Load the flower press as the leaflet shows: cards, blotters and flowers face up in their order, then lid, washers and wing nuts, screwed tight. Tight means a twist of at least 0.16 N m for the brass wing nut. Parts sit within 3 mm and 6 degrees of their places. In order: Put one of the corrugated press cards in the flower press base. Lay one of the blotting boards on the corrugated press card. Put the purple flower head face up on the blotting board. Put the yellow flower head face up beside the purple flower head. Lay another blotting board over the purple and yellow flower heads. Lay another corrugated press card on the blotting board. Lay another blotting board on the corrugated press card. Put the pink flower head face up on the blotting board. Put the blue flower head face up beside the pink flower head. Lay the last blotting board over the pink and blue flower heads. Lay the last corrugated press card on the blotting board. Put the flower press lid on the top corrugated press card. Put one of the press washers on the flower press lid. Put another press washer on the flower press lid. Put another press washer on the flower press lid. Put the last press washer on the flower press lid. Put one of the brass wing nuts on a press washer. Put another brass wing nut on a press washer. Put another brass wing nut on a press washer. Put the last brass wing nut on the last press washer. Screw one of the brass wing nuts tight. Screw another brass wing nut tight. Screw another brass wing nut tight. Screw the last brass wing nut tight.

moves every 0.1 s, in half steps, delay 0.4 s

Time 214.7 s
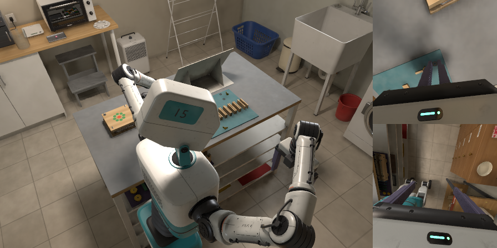C545 R589722399500600500551500414128e563669329 L454807572500600500472500596017e426688524

L385482542500490500500
L385482540502490502500
L385482540500490502500
L385482542500490502500
L389484542500490502500
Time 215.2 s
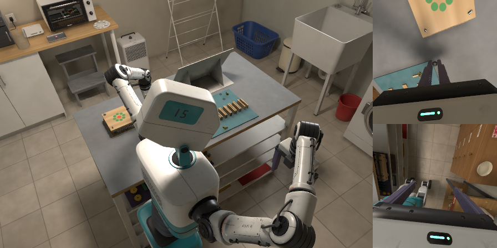C545 R589722399500600500551500414128e563669329 L435793578500600500465501594017e419685517

L407488534502490504500
L432492524502492502500
L463502513500496502500
L488514505500498502500
L498520502
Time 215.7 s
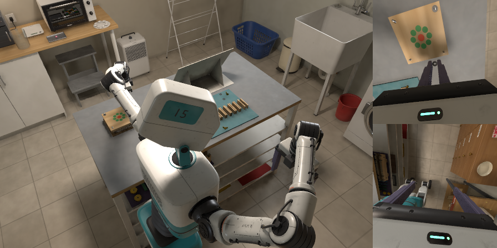C545 R589722399500600500551500414128e563669329 L404788589501600499456501590017e413695520

L500518500
L500516500
L500514502
hold
L500502500
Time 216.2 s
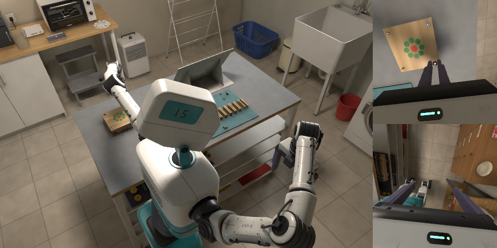C545 R589722399500600500551500414128e563669329 L394790593500600500453500588017e413702523

hold
hold
hold
L502502500
L504504502
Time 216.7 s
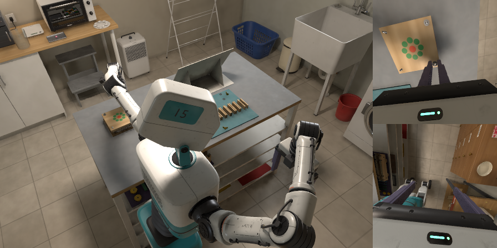C545 R589722399500600500551500414128e563669329 L394792593500600500453500588017e413703523

L506506503
L507508505
L506508503
L504508504
L502506502
L502508502
L500510500
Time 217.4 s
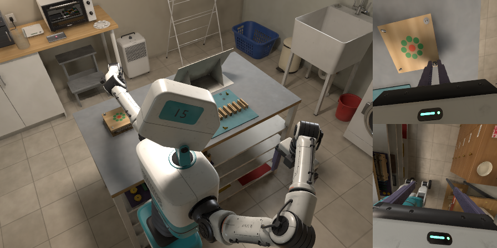C545 R589722398500600500551500414128e563669329 L395794593500600500453500588017e414704524

L500510500
L500510500
L500510500
L500510500
L500510500
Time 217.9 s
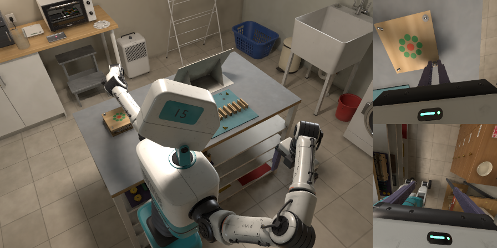C545 R589722399500600500551500414128e563669329 L396796594500600500453500588017e414705524

L500508500500500500511
hold
hold
hold
hold
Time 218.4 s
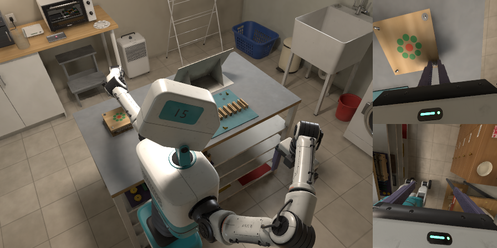C545 R589722399500600500551500414128e563669329 L396799594500600500453500588017e414706525

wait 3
L500474500
L504448498500502500511
L522440480500506500500
L546450458500510500522
L573468437500512500500
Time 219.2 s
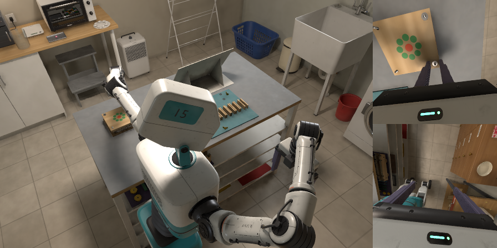C545 R589722399500600500551500414128e563669329 L396799594500600500453500588028e414707525

L590484424500514500500
L597494419498516498500
L599496417498516498500
L597496417498516498500
L597496417498516498500
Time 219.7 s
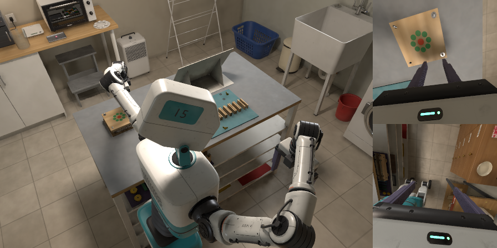C545 R589722398500600500551500414128e563669329 L406787586499600501459499591050e413690516

L595496419498516498500
L588498426498514498500e508476475
L560508449498510498500e487502489
L530520475498506498500e478520502
L511516491498504498500e484518505
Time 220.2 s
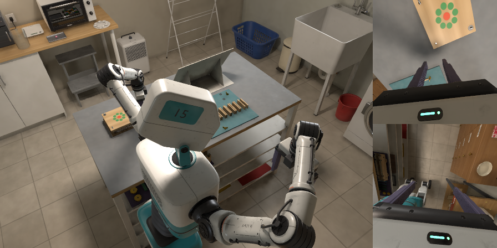C545 R589722398500600500551500414128e563669329 L432785564499600501473499596050e417673504

L504506498e492508503
hold
hold
B502500499
B509500489
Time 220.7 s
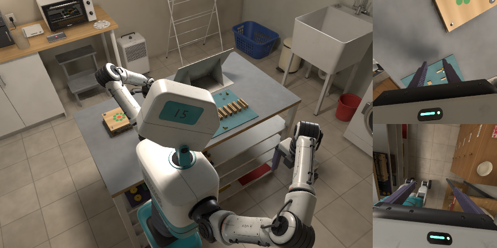C545 R589722399500600500551500414128e563669329 L446787552499600500481500598050e416673502

B523499472
R504502500 L506500501 B536499455
L510500503 B544498447
B544498448
B535498457
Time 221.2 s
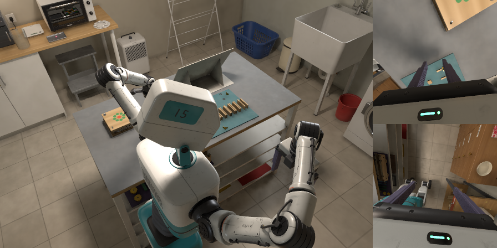C545 R589722398500600500550500414128e563669329 L448787553500600500483500599050e418673503

B521499474
L494500499 B508500494
R494496501 L492500499 B509500513
B519501528
R506502503 L502500502 B533501541
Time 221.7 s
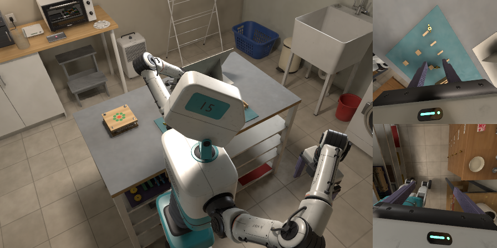C545 R606723388500600500534500406128e567669324 L495787566499600500500500600050e456673522

R510506505 L504502504 B544502553
L500502502 B552503562
B556504568
L498502500500498500500 B558504571
R500500502 B558504572
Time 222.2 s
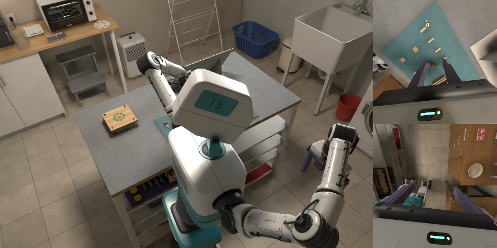C545 R616722397500600500540500408128e581669332 L494787568500600500495500600050e458673522

B556503568
B550503562
B542502552
B533501541
R498498496 L500498500 B522501527
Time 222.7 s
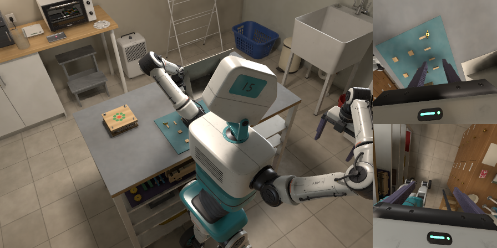C545 R644722441500600500562500421128e627669370 L483787575500600500469500595050e460673521

B510501512
R497498494 L500500500500502500500
hold
hold
hold
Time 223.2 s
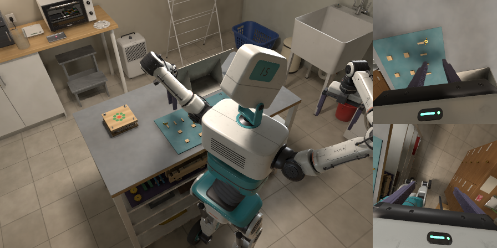C545 R657722476500600500575500434128e653669402 L474787579500600500452500588050e461673521

hold
hold
hold
hold
L504478502500502500500e491502485
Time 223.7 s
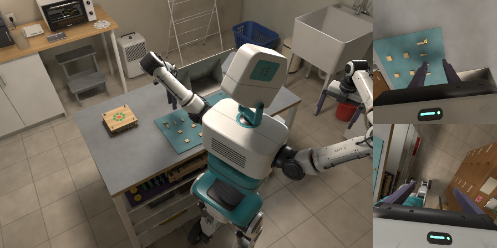C545 R657722476500600500575500434128e653669402 L474787579500600500453500588050e461673522

L515462507500506500487e482510478
L546472522500510500500e478526506
L580496539500514500478e490532549
L601510549500516500500
L607514551500516500500
L607514551500514500500
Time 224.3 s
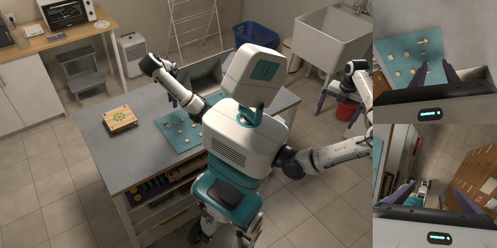C545 R657722476500600500575500434128e653669402 L475783579500600500454500589050e459674519

L607514549500516498500
L607514551500516498500e545536582
L607512553502516498500e563526579
L609512553502516498500e579516571
L607512551502516498500
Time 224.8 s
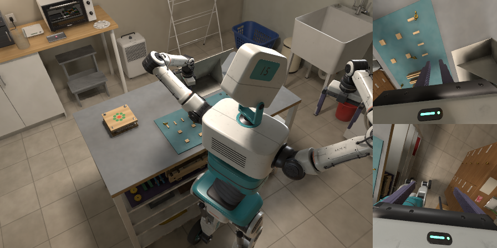C545 R657722476500600500575500434128e653669402 L501784592499600500467500594028e462682538

L609512551502516498500
L609514553502516498500
L607518551502518498500
L599526547502516498500
L571546532502512498500
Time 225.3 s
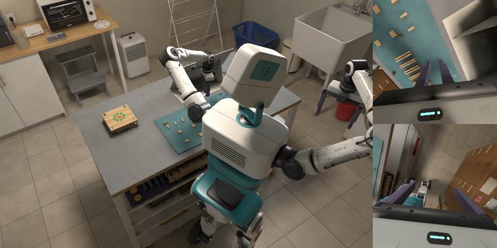C545 R657722476500600500575500434128e653669402 L530788606499600499481501598028e481689559

L538564517502508498500
L515562509
L504548504502504498500
L502526502
hold
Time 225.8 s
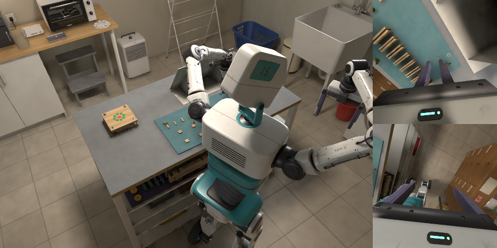C545 R657722476500600500575500434128e653669402 L555795618499600499495501600028e508695570

hold
hold
hold
L498516504502500500500
L497530508
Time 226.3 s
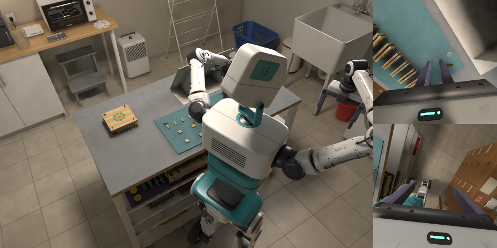C545 R657722476500600500575500434128e653669402 L557805619500600499497501600028e511701573

L499530506
L502520504
L500514500
L500508500500500500486
hold
L500502500
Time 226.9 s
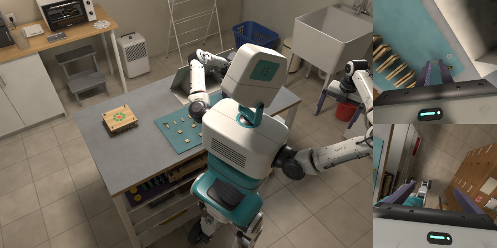C545 R657722476500600500575500434128e653669402 L557810620500600500497500600028e512703574

hold
hold
hold
L500498500
L500478500500496500497
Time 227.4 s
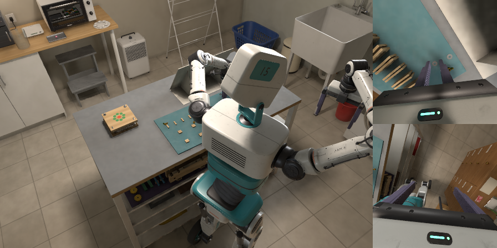C545 R657722476500600500575500434128e653669402 L557812620500600500497500600028e513704574

L498450500502492500500
L494420499502482500500
L483404491500470500500
L448426477498454500500
L410458464498442500500
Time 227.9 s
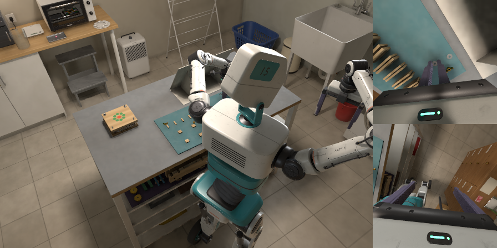C545 R657722476500600500575500434128e653669402 L557810620500600500496500600016e512703574

L390482456498434500500
L383492452500432500500
L381498450498432500500
L381498450498434500500
L379498450498434502500
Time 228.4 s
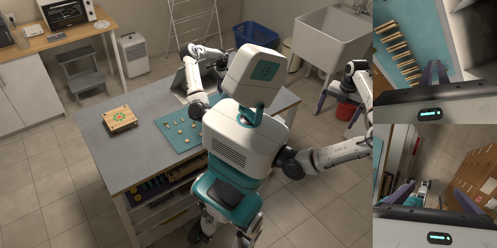C545 R657722476500600500575500434128e653669402 L546791615500600501463499593016e499690566

L379496450498432502500
L379496450498432502500e466458431
L379496450498432502500
L377494451498432502500
L377494451498432502500
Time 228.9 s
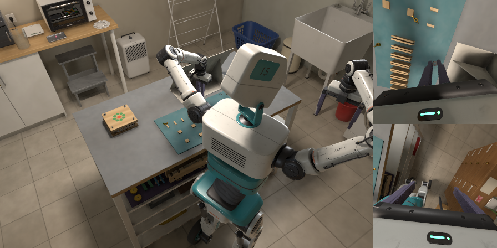C545 R657722476500600500575500434128e653669402 L514790602501600501415501553016e474683551

L379494450498432502500
L379496452498434502500
L379496452498434502500
L379494452498434502500
L379494450500434502500
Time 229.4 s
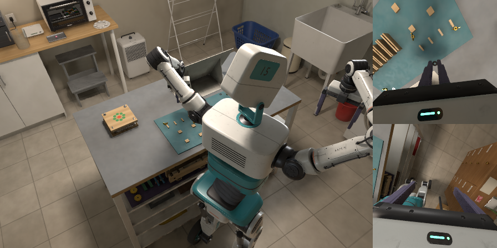C545 R657722476500600500575500434128e653669402 L482789588501600501400501491016e466673532

L381494450500432502500
L381496452498432502500
L381496452498434500500
L381496452498434500500
L381496450498432502500
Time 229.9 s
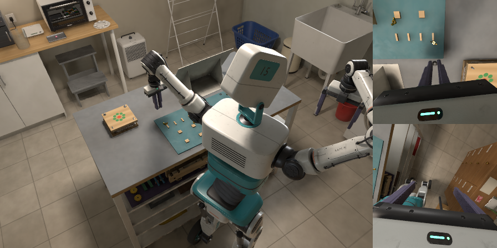C545 R657722476500600500575500434128e653669402 L449787575501600501425501434016e462670519

L381496450498430502500
L383496452500430502500
L385496452500432502500
L392498455498436500500
L421506469498446500500
